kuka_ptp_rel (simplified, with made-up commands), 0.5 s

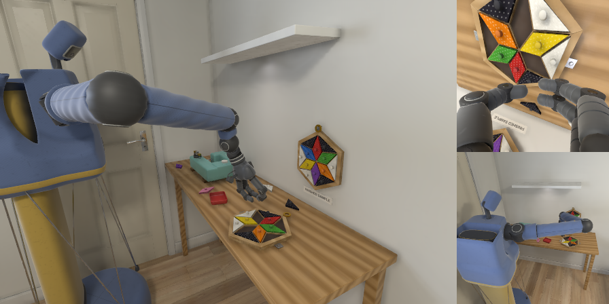R joints 111 79 -123 112 -67 -23 23, 680 -647 906, 33 -23 -92, -7 96 -26, 17, tips 0 -20 158, 15 19 160, -15 19 160. Torso joints 709. Base. Camera 162 -1351 1355, 47 84 -27, 87 -50 -4

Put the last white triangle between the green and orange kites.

PTP_REL {A1 -4.92, A2 -13.23, A3 1.99, A4 -6.27, A5 5.93, A6 2.02, A7 12.92}
GRIP(17.0)
SET_base({forward -0.1, left 0.0, turn_left -0.05})
